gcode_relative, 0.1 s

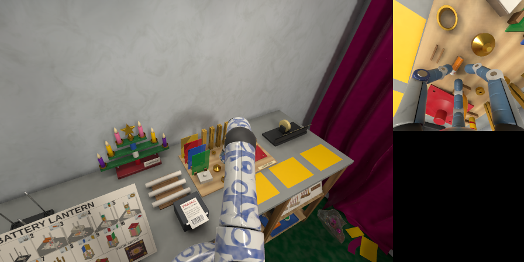R 556 -360 49, -1 0 -100, 100 1 -1, 29, tips 0 -22 147, 20 11 146, -19 11 147. Base. Camera 16 113 858, 68 -34 -65, -45 -89 0

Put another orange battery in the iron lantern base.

G91 G1 X-0.2 Y0.2 Z-6.4 A0.0 B0.0 C0.0 S28.6
